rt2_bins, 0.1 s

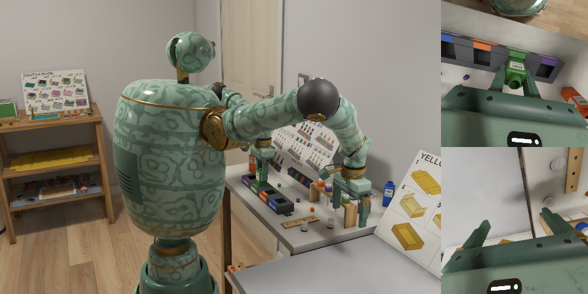R 336 -470 105, 1 0 -100, 27 96 1, 110. L 383 -39 68, -1 0 -100, 25 97 -1, 33. Base. Camera -577 -1112 691, 55 77 -33, 81 -59 -3

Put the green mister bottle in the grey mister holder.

0 128 128 128 128 128 128 0 128 128 127 128 128 128 201 128 128 128
